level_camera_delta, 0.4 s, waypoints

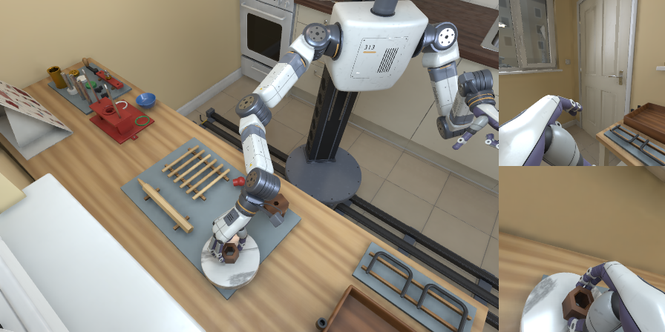R -53 777 311, -1 97 -25, -88 -13 -46, 44, tips 13 17 125, 24 76 126, 6 76 126, -10 42 56, -22 42 51. L 634 593 521, -40 67 -63, -50 42 76, 96, tips 15 12 123, 23 -106 124, 6 -106 125, -10 -40 66, -21 -39 60. Base. Camera 850, 0 78 62, 100 0 0

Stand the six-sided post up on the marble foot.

R500502501501500500512t502493500i500507499m500506500r500499508l501498505 L500500500t500500500i499500500m500500500r500500500l501501500 B500500500
